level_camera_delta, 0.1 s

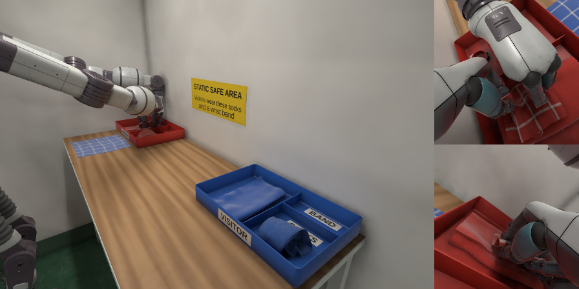R -469 426 1456, -18 92 35, -56 -39 73, 0, tips 22 45 154, 34 63 154, 7 65 156. L -407 420 1499, -28 92 28, -52 -39 76, 0, tips 23 -47 154, 29 -66 156, 4 -59 154. Base. Camera 477, 0 36 93, 100 -1 0

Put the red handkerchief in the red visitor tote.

R500500499499500500500t504537484i495480490m499485492 L500499500500500500500t503465485i499524489m502509495 B500500500
